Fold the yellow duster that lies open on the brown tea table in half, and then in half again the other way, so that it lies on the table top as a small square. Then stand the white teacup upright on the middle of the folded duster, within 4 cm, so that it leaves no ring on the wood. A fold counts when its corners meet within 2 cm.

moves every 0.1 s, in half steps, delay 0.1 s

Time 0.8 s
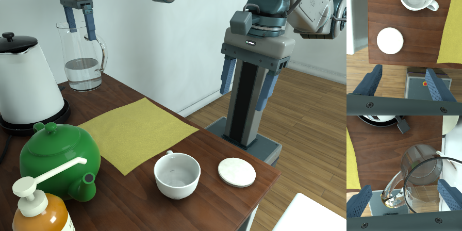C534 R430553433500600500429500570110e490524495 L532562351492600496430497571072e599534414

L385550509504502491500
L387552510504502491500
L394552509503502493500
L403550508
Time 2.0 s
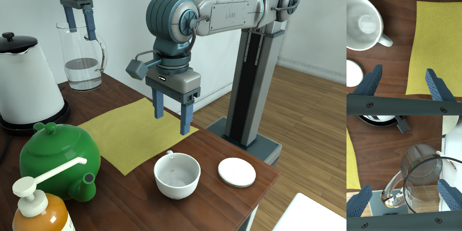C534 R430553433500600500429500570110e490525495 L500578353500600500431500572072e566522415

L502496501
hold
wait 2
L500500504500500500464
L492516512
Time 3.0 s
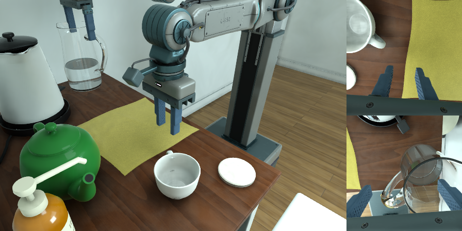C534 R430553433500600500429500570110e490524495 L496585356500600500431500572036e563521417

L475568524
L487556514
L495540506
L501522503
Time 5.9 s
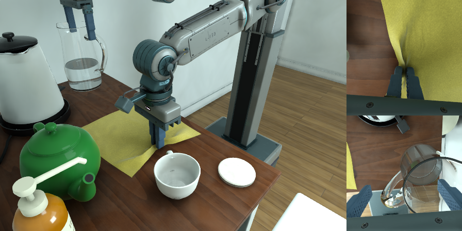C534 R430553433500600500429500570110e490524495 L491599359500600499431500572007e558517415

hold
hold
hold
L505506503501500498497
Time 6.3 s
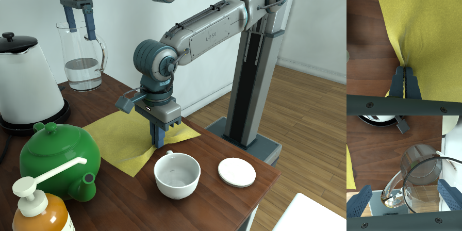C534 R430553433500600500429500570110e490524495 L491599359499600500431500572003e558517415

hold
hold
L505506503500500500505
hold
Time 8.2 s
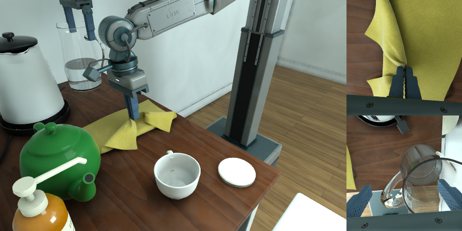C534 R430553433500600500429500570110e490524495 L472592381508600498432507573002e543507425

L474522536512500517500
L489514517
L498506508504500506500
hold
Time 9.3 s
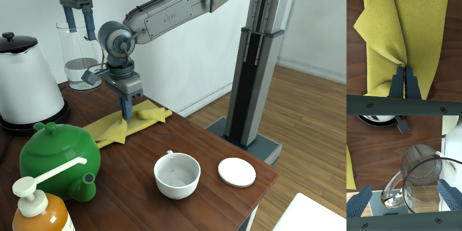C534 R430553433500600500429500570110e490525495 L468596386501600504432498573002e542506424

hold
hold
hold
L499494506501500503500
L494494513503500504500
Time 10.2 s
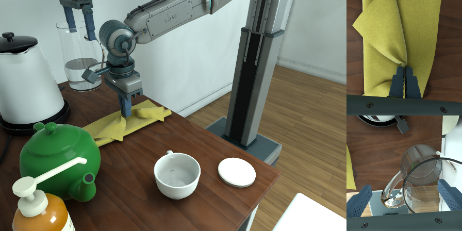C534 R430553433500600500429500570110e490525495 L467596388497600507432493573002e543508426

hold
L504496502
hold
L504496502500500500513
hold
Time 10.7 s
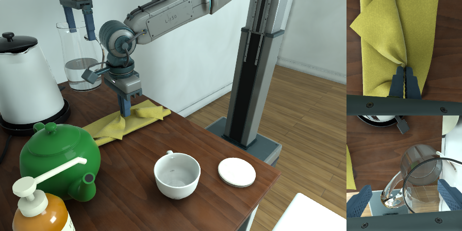C534 R430553433500600500429500570110e490525495 L467596388497600507432493573002e543508426

L504496502
hold
hold
hold
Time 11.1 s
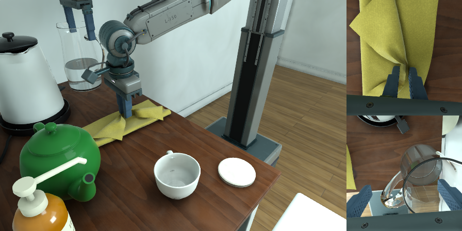C534 R430553433500600500429500570110e490525495 L467596389497600507432493573015e543508426

L504492502502498501500
L499474506507494499500
L495456511513486495500
L496450509514466494500
L503456504511444492500
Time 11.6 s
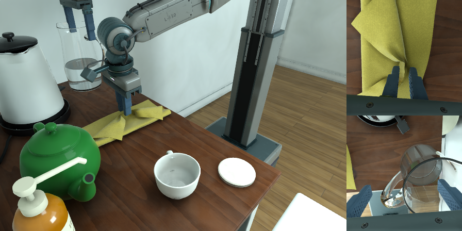C534 R430553433500600500429500570110e490525495 L466593389498599510429491570015e542507425

L512468494505430489500
L519474485501426489500
L520482481496424489500
L521490479494424490500
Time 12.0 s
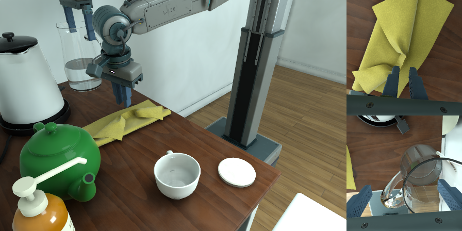C534 R430553433500600500429500570110e490525495 L467586388499599514406494534015e544509426

L520498481493424492500
L522500477490424493500
L523504476489424495500
L526506473489424495500
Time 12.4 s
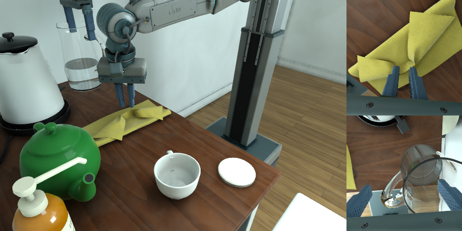C534 R430553433500600500429500570110e490525495 L470586384499600508401500489015e547513427

L527508471491424496500
L527510471493424497500
L524510474493430497500
L520506476493440497500
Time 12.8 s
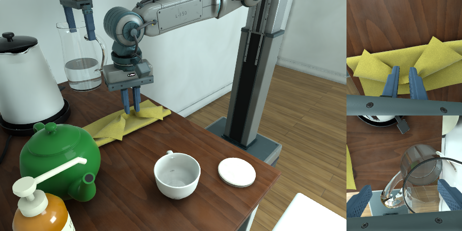C534 R430553433500600500429500570110e490525495 L474588379499600502416500446015e550515427

L513502486496460498500
hold
hold
hold
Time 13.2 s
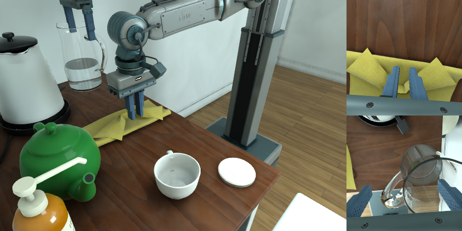C534 R430553433500600500429500570110e490525495 L476589376500600500430500428015e550515426

hold
hold
hold
L500498500
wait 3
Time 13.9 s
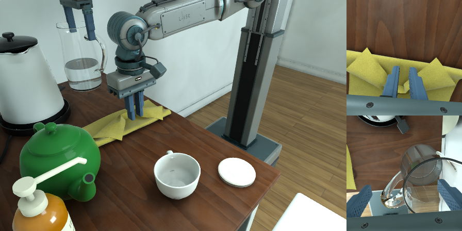C534 R430553433500600500429500570110e490525495 L476589376500600500430500428015e550515426

L502512501
L501528503
L501542503
L501544503
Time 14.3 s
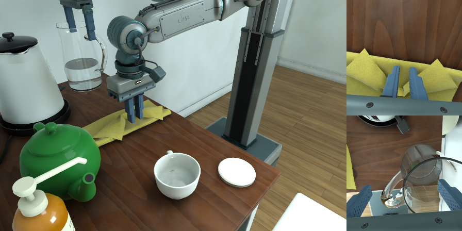C534 R430553433500600500429500570110e490525495 L476592376500600500430500428015e549514425

L502538501
L502526501
L504514502
L505506503
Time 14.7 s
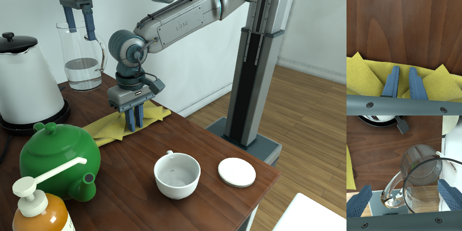C534 R430553433500600500429500570110e490524495 L475599376500600500430500428015e547510421

L508506502500506500500
L511506501500514500500
L518506500500524500500
L522506500500532500500
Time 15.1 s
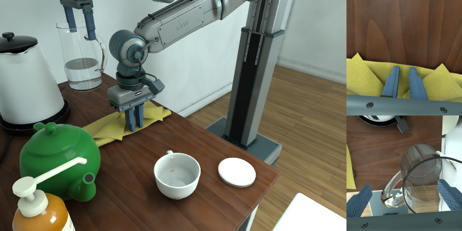C534 R430553433500600500429500570110e490524495 L475599376499600500427499432015e547510421

L528506498501538498500
L528506498501542498500
L528506498499544497500
L528506498498544499500
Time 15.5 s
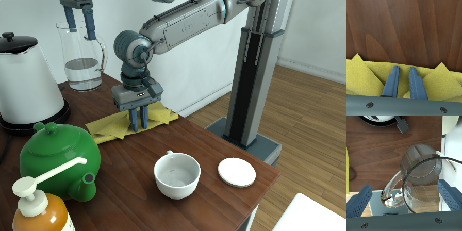C534 R430553433500600500429500570110e490524495 L479599376499600500414500450015e550514423

L528506498500546500500
L530506499501546498500
L529506501501546498500
L529506501501544498500
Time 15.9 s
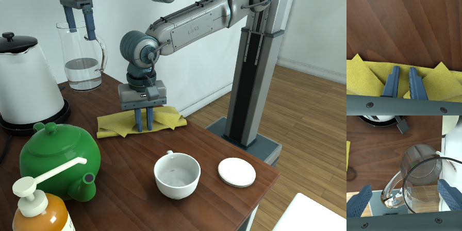C534 R430553433500600500429500570110e490524495 L483599375499600500403499478015e554518425

L529506501501544498500
L530506503500544500500
L530506503500544500500
L531506504501544498500
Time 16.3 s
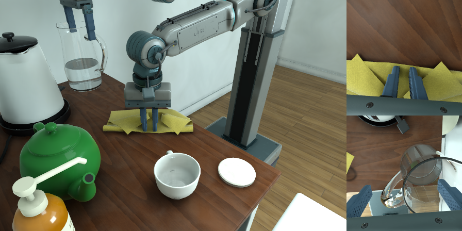C534 R430553433500600500429500570110e490524495 L486599375499600500400499500015e557521427

L531506504499546497500
L531506504499546497500
L532506507500546500500
L534506508501544498500
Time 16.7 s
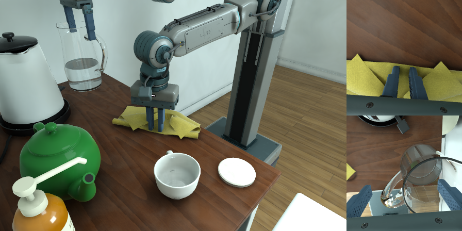C534 R430553433500600500429500570110e490524495 L491599375499600500405500530015e561525430

L538506509501544498500
L539506512501544498500
L541506516501544498500
L546506520500544500500
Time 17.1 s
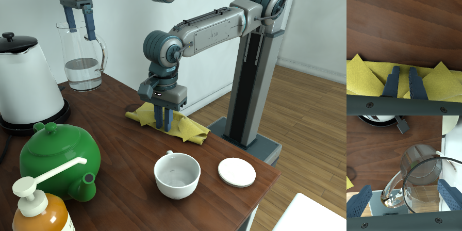C534 R430553433500600500429500570110e490524495 L496599377499600500416500554015e566529433

L556506527501542498500
L565506536501536498500
L565506540501524498500
L560506542
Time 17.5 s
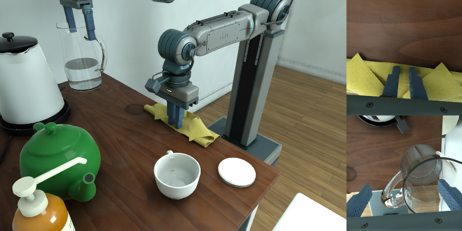C534 R430553433500600500429500570110e490524495 L505599382499600500429500571015e574534441

L547506536
L536506531
L522506519
hold
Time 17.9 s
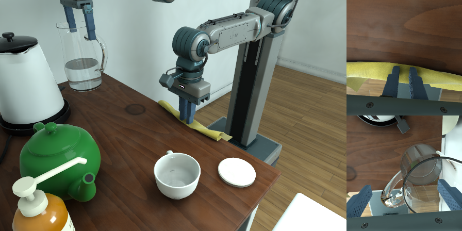C534 R430553433500600500429500570110e490524495 L511599386499600499430500572015e579537447

L508506506
L506506505
hold
hold
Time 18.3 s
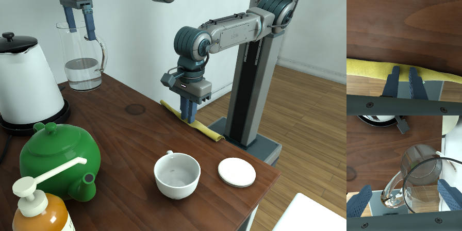C534 R430553433500600500429500570110e490524495 L511599387499600499430500572015e579537447

hold
hold
hold
hold
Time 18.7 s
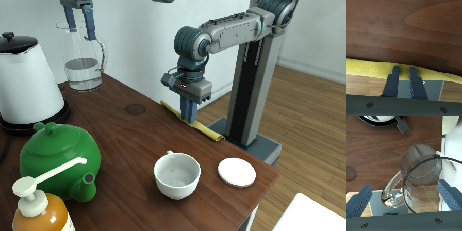C534 R430553433500600500429500570110e490524495 L511599387500600499430500572015e579537447

hold
hold
hold
hold
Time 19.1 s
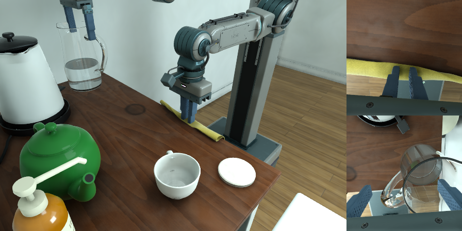C534 R430553433500600500429500570110e490524495 L511599387500600499430500572015e579537447

hold
hold
hold
hold
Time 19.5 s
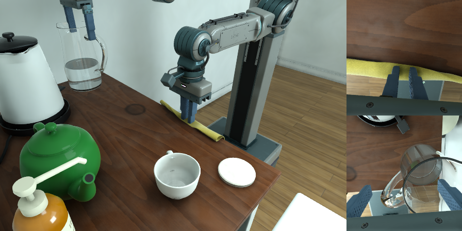C534 R430553433500600500429500570110e490524495 L511599387500600499430500572015e579537447

hold
hold
hold
hold
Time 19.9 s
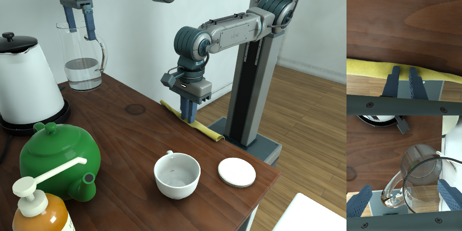C534 R430553433500600500429500570110e490524495 L511599387500600499430500572015e579537447

hold
hold
hold
hold
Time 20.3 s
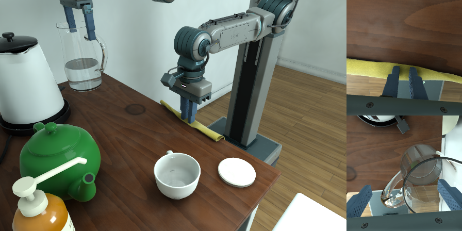C534 R430553433500600500429500570110e490524495 L511599387500600499430500572015e579537447

hold
L495506496
L486506487
L472506471
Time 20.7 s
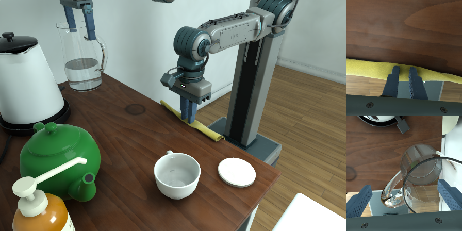C534 R430552433500600500429500570110e490524495 L511599386500600500430500572015e579537447

L460506458
L449506449
L443506443
L440506440
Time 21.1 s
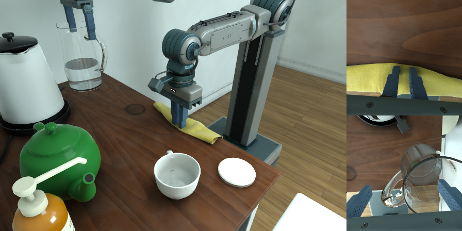C534 R430553433500600500429500570110e490524495 L502599378500600500430500572015e571532436

L441506438
L444506442
L448506446
L458506458
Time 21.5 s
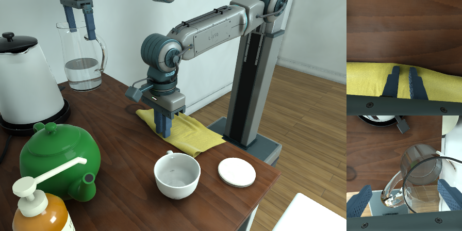C534 R430552433500600500429500570110e490524495 L492599368500600500430500572015e561522423

L470506470
L484506483
L495502493
L504480497
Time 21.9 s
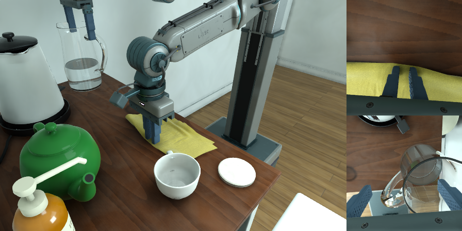C534 R430553433500600500429500570110e490524495 L488599364500600500430500572015e556515417

L515456496
L539442488
L567444481
L592464476
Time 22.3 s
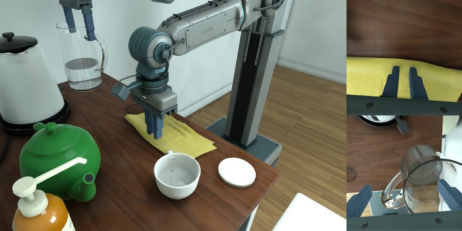C534 R430553433500600500429500570110e490525495 L493591362500600500430500572015e561521420

R504496502 L602482474
L595494473
L581500475
L552500485
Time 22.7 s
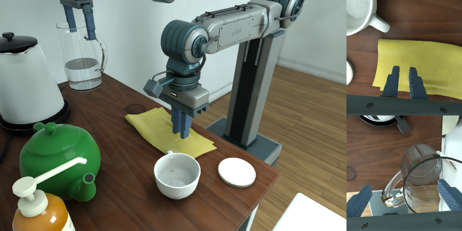C534 R430552433500600500429500570110e490524495 L507589358500600500430500572015e571527421

L528498493
hold
hold
L501498503
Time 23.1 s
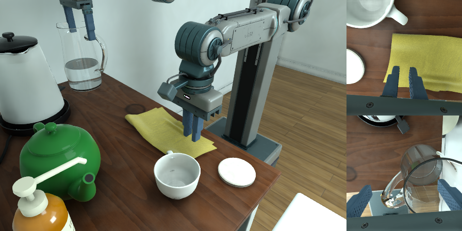C534 R430553433500600500429500570110e490524495 L512589356500600500430500572015e576529420

hold
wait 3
L499498502
hold
hold
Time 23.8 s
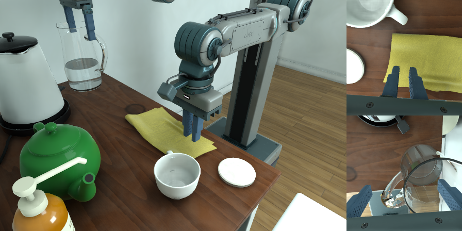C534 R430553433500600500429500570110e490524495 L512589356500600500430500572015e576529420

L502498501
hold
L491498505500502500540
L472498513500502500540
L447496521500504500540
L428496530500504500540
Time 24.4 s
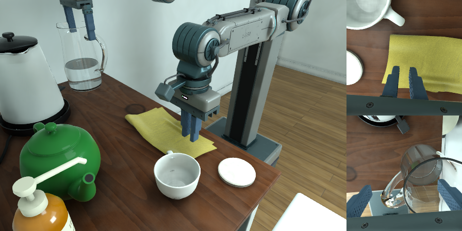C534 R430553433500600500429500570110e490524495 L510590357500600500431500572015e575529420

L417498533500506500540
L411500537499506502540
L422508533499506502540
L438524528500504500540
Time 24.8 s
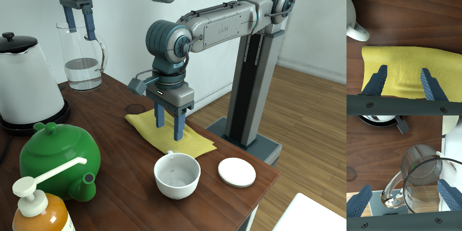C534 R430553433500600500429500570110e490524495 L494590363500600500433500575055e562522421

L460534518500502500540
L480536508500500500529
L496526505
hold
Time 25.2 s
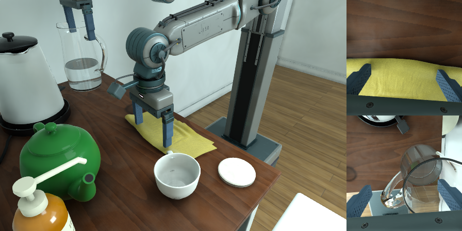C534 R430553433500600500429500570110e490524495 L487596365500600500434500575110e556517419

L504502502499498502500
L502498501499494502500
L502498501500490500500
L502498501500486500500
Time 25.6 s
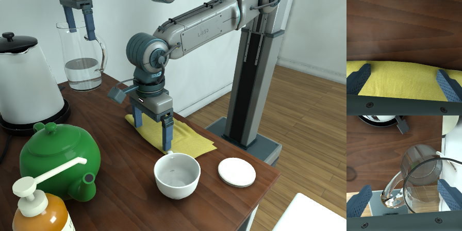C534 R430553433500600500429500570110e490524495 L487597365500600500433500574110e557517419

L502498501500486500500
L502496501500486500500
L502496501500488500500
hold
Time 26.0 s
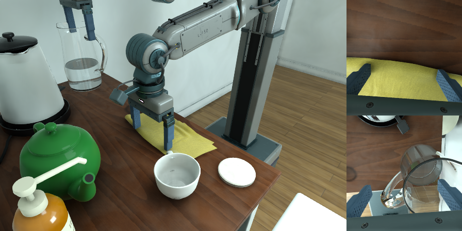C534 R430553433500600500429500570110e490524495 L487597365500600500427500568110e556517419

hold
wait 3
L504496502
hold
hold
